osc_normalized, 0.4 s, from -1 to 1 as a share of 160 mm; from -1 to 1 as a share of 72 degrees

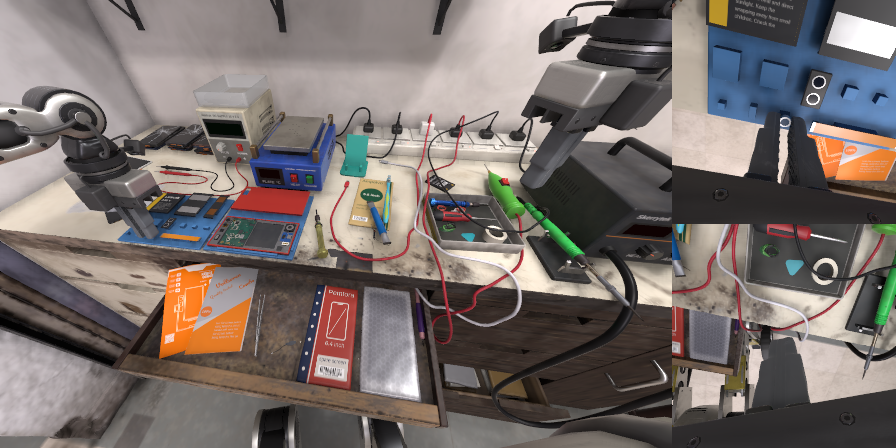R 330 -300 271, 0 0 -100, 17 -98 0, 0. L 467 312 115, -10 3 -99, -28 -96 0, 9. Base. Head -8 45. Camera 121 -11 431, 70 -10 -71, -14 -99 0

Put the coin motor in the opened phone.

[0.000, 0.000, 0.000, 0.000, 0.000, 0.000, 1.00, -0.073, -0.245, 0.074, -0.003, 0.007, 0.000, 0.85, 0.000, 0.000, 0.000, 0.000, 0.000]
